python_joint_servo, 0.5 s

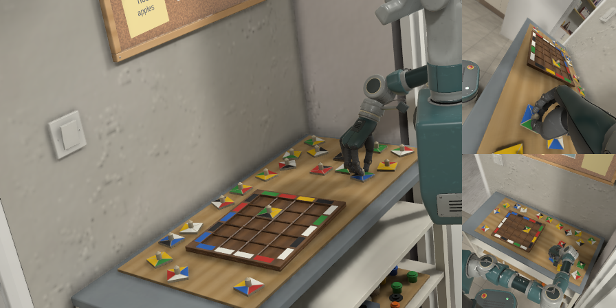R joints 83 113 -102 99 129 -59 -80, 293 -493 864, 1 0 -100, 66 75 1, 10, tips 15 33 124, 24 59 125, 7 59 125, -10 40 66, -21 39 59. Torso joints 652. Base. Camera 43 1323 1691, 30 -88 -37, -95 -26 -16
arm.servo_j([1.452, 1.975, -1.779, 1.736, 2.243, -1.029, -1.394])
arm.gripper.move(0.010)
arm.move_thumb(0.015, 0.033, 0.124)
arm.move_index(0.024, 0.059, 0.125)
arm.move_middle(0.007, 0.059, 0.125)
arm.move_ring(-0.010, 0.040, 0.066)
arm.move_little(-0.021, 0.039, 0.059)
torso.move(0.652)
base.move(0.000, 0.000, 0.000)

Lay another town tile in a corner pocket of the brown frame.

arm.servo_j([1.447, 1.984, -1.732, 1.752, 2.231, -1.058, -1.357])
arm.gripper.move(0.000)
arm.move_thumb(0.016, 0.041, 0.122)
arm.move_index(0.023, 0.056, 0.125)
arm.move_middle(0.007, 0.055, 0.125)
arm.move_ring(-0.010, 0.040, 0.064)
arm.move_little(-0.021, 0.039, 0.057)
